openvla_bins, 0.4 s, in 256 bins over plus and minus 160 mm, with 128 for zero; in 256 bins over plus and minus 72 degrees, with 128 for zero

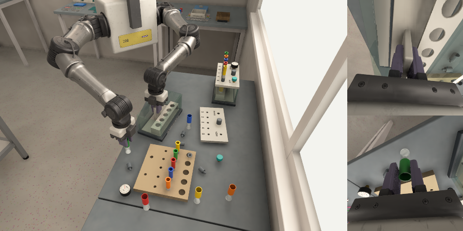R -195 102 876, -1 74 67, 46 -60 66, 21. L -79 -32 1020, -1 74 67, 91 29 -31, 12. Base. Camera 739, 1 -74 -67

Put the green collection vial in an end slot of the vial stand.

128 128 128 128 128 128 50 128 128 128 128 128 128 67 128 128 128
